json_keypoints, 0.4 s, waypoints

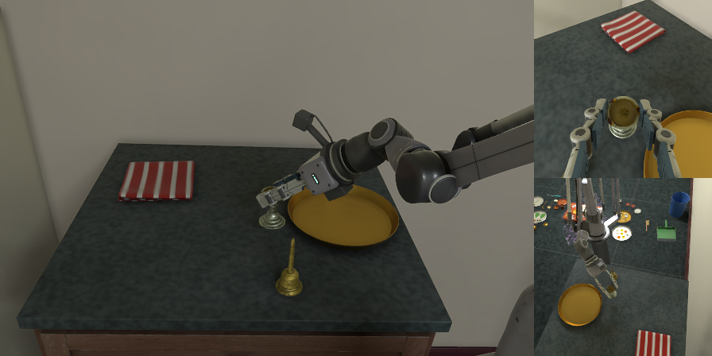R 388 -246 111, 76 -6 -65, -9 -100 -1, 40. Camera 104 352 531, 39 -77 -51, -88 -47 4
{"arm": {"points": [297.5, -238.6, 188.9, 391.2, -216.3, 111.3, 385.8, -276.2, 110.7]}}

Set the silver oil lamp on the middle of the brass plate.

{"arm": {"points": [257.0, -282.0, 186.0, 348.4, -307.8, 108.1, 320.6, -352.3, 107.9]}}
